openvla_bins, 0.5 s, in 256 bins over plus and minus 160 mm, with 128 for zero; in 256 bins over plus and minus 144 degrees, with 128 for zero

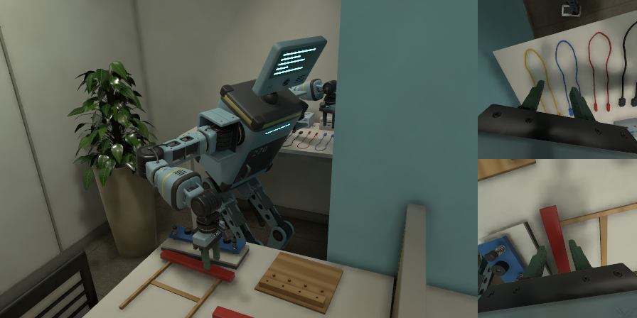R -86 323 1153, 5 92 38, -49 36 -79, 44. L 500 -189 2009, 5 92 39, -61 -28 74, 50. Base. Camera 1547, -5 -92 -38

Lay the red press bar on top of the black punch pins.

101 131 146 128 128 128 103 128 128 128 128 128 128 117 128 128 128
